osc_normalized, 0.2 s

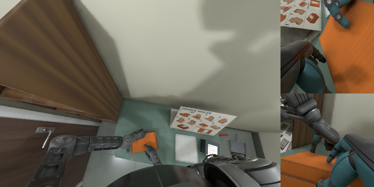R 58 -22 916, 42 46 -78, 90 -11 42, 26, tips 14 21 124, 15 79 126, 6 43 74, -9 39 66. L 195 -7 886, 30 -4 -95, 7 100 -2, 61, tips 18 5 124, 15 -100 126, 6 -44 74, -10 -40 66. Base. Head -12 69. Camera 215 -12 1809, 35 -8 -93, -21 -98 0

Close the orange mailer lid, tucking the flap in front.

[-0.033, 0.005, 0.013, 0.029, 0.219, -0.011, 0.41, 0.003, -0.032, 0.001, 0.000, 0.000, 0.000, 0.000, 0.000, 0.000, 0.000, 0.000, 0.000, 0.000, 0.000, 0.000, 0.000, 0.000, 0.000, -0.27, -0.005, -0.001, 0.006, 0.000, 0.000, 0.000, 0.000, 0.000, 0.000, 0.000, 0.000, 0.000, 0.000, 0.000, 0.000, 0.000, 0.000]
